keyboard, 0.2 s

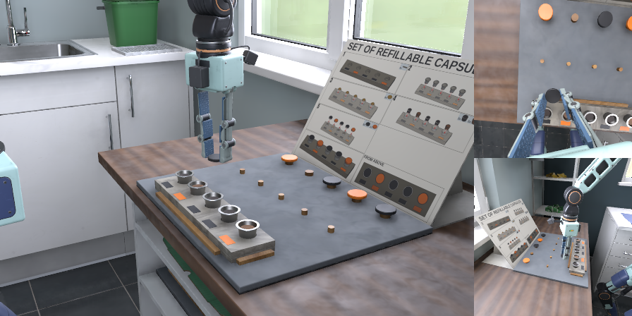R -41 332 977, 1 100 1, 76 -1 -65, 34. Camera 424, 0 34 94, 100 0 0

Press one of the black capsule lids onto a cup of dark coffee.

> a38 f6 s11 x9
